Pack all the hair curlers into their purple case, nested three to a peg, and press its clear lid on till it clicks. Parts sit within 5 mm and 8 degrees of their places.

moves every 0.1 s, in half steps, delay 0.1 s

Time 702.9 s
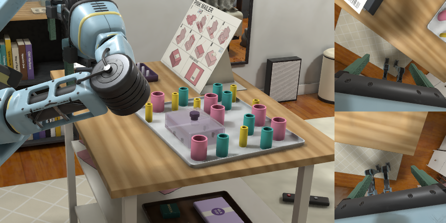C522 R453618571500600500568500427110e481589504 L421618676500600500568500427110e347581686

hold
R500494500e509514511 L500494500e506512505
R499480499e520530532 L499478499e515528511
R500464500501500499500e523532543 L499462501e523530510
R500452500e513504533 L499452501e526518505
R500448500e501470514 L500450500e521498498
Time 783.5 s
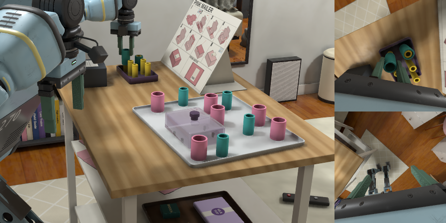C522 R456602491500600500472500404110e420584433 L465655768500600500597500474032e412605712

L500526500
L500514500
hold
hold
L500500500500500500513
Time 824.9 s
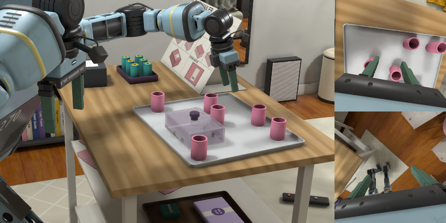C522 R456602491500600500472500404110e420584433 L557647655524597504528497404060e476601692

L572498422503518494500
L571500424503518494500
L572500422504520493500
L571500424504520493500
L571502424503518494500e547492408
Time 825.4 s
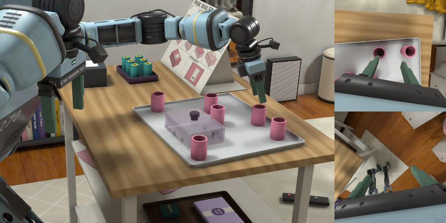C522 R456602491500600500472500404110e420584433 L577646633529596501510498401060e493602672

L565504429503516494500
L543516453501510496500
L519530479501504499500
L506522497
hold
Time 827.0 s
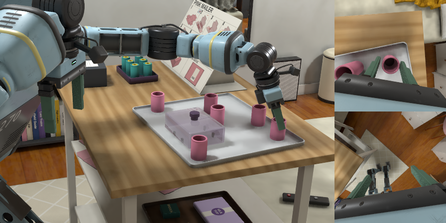C522 R456602491500600500472500404110e420584433 L589661620533594500500499400053e501608652

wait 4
L500500500500500500497
hold
hold
L499476501
L495450506
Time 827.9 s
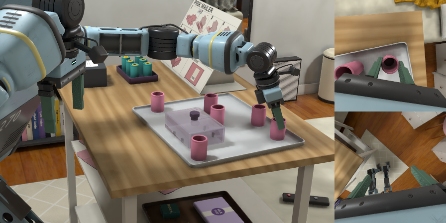C522 R456602491500600500472500404110e420584433 L589661620533595500500500400043e501608652

L484428520e489466533
L470420538500498500500e482460552
L457430561500490500500
L446452573500484500500
L441472582500480500500
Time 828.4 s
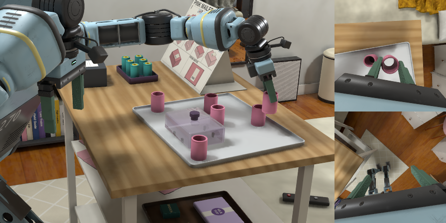C522 R456602490500600500472500404110e420584433 L582643631533594501505500400043e497600664

L437486586500480500500
L436494588501480501500
L437498586501480501500e442498569
L437502589499480501500e435498568
L436500588499480501500e430500564
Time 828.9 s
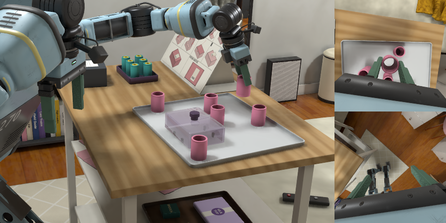C522 R456602490500600500472500404110e420584433 L564640654532594508524500403043e482599686

L436500588500480500500
L436500588500480500500
L437500586501480501500
L437502586500480503500
L437500586499480501500
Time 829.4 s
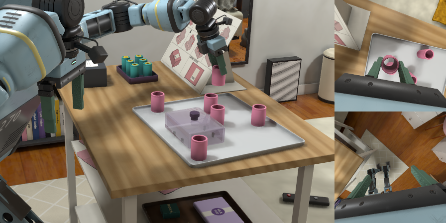C522 R456602491500600500472500404110e420584433 L547640679530594514542500409043e463600701

L436500588500480500500
L435500585500482500500
L434500586500482500500
L434500586500480500500
L436500588500480500500e435504514
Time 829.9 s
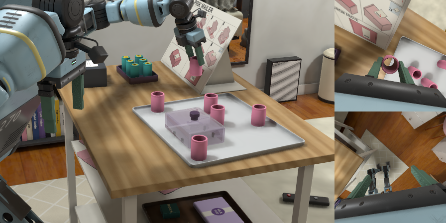C522 R456602491500600500472500404110e420584433 L529640703527594519558499419043e442601710

L437500586501480501500e437508510
L435500585501480501500e442508507
L434500586500480500500
L434500586500480500500
L435502585499480501500
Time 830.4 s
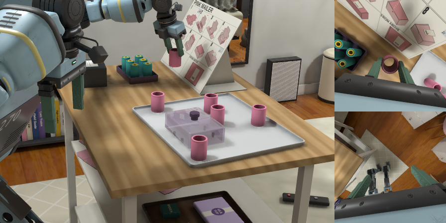C522 R456602491500600500472500404110e420584433 L511639727523594524573499431043e424602712

L434500586500480500500
L434500586500480500500e462508497
L435500585500480500500
L435500585500480500500
L434500586501480501500
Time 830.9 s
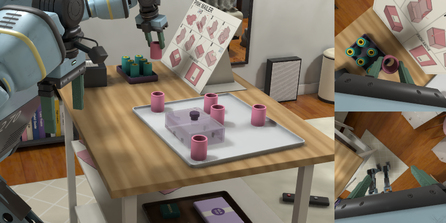C522 R456602491500600500472500404110e420584433 L493640751518595527585499447043e413603712

L437500583501480501500
L440502580500482500500
L453504563500486500500e496506499
L466506542500490500500
L484504520
